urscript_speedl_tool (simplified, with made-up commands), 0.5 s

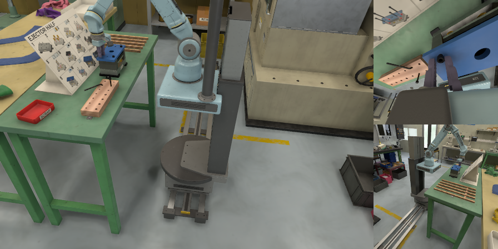R -424 650 1356, 0 100 0, 42 0 91, 17. Base. Camera 1597, 3 63 78, 100 -4 0

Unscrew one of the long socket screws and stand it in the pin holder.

speedl(in_tool([0.002, 0.020, 0.000, 0.00, 0.00, 0.00]), a=5)
rq_move(202)
set_base([0.000, 0.000, 0.002])
